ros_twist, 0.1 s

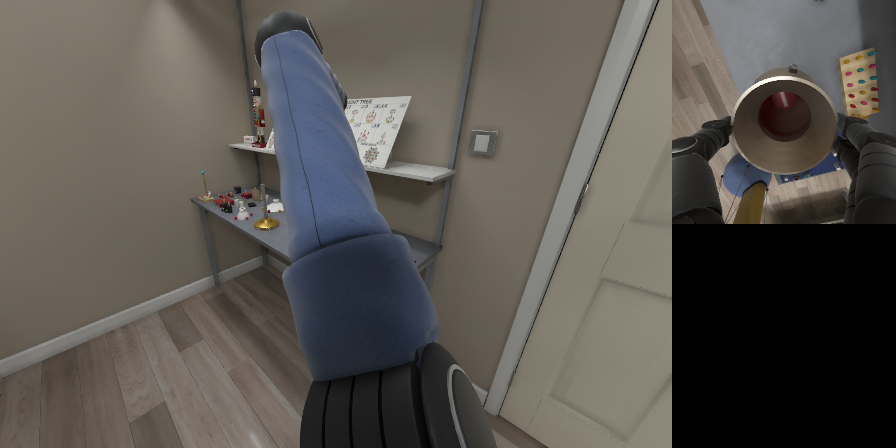R 462 -1038 1018, 1 0 -100, -74 -68 0, 121, tips 0 -74 177, 15 70 179, -15 69 179. Base. Head -72 22. Camera 83 -98 1284, 28 -88 -39, -95 -31 0

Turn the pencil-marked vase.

twist: {linear: {x: 0.005, y: 0.009, z: -0.002}, angular: {x: 0.00, y: 0.01, z: -0.84}}
gripper: {position: 0.106}
thumb: {thumb_x: 0.000, thumb_y: 0.000, thumb_z: 0.000}
index: {index_x: 0.000, index_y: 0.000, index_z: 0.000}
middle: {middle_x: 0.000, middle_y: 0.000, middle_z: 0.000}
cmd_vel: {linear: {x: 0.000, y: 0.000}, angular: {z: 0.00}}
head: {pan: 0.00, tilt: 0.00}
